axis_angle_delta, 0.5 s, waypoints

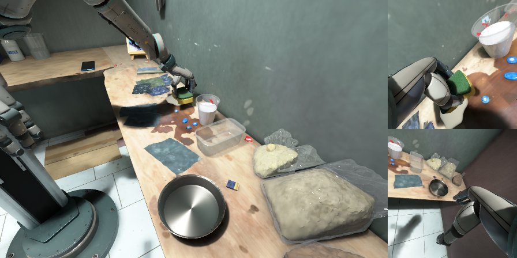R 492 22 260, 0 0 -100, 91 42 0, 93, tips 15 -10 122, 21 103 119, 4 105 123, -13 105 119, -28 101 98. L 414 578 54, 0 1 -100, -60 -80 0, 46, tips 16 -13 123, 21 -75 123, 4 -74 123, -13 -70 120, -28 -70 108. Camera 823 6 422, -42 66 -62, 84 54 2

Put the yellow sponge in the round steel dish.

right position: 0.0 0.0 0.0
left position: -4.7 1.1 -2.5; rotation: -0.75 0.63 0.18 0.1; gripper: 3.1; thumb: -0.1 -0.6 -0.1; index: 0.0 0.3 0.0; middle: 0.0 0.3 -0.1; ring: 0.0 0.3 -0.1; little: 0.0 0.0 0.0
